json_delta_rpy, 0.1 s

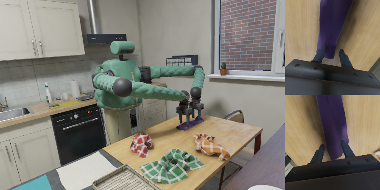R 669 121 163, 0 0 -100, 100 0 0, 54. L 668 275 164, 0 0 -100, -100 0 0, 46. Base. Camera 1498 -898 707, -77 60 -23, 63 78 -8

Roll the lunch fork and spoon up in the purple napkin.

{"right": {"position": {"x": 0.0, "y": 0.0, "z": -2.0}}, "left": {"position": {"x": -0.1, "y": -0.1, "z": -1.9}}}
